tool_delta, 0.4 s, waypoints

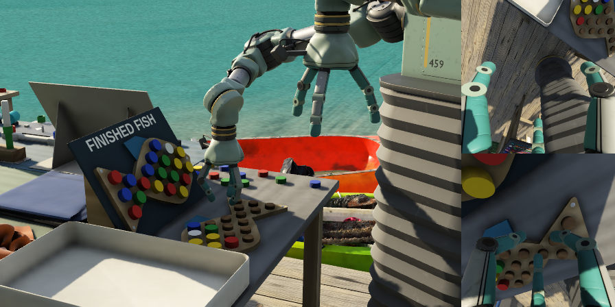R -21 547 1409, 0 100 0, 99 0 11, 46, tips 0 -31 146, 26 16 147, -27 15 147. L 169 260 1042, 0 100 0, -58 0 81, 142, tips 0 82 147, 71 -41 147, -71 -41 147. Base. Camera 601, 0 30 95, 100 1 0

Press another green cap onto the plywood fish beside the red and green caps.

R665533511500500501501t500501500i500501500m500500500 L501499500 B500500500
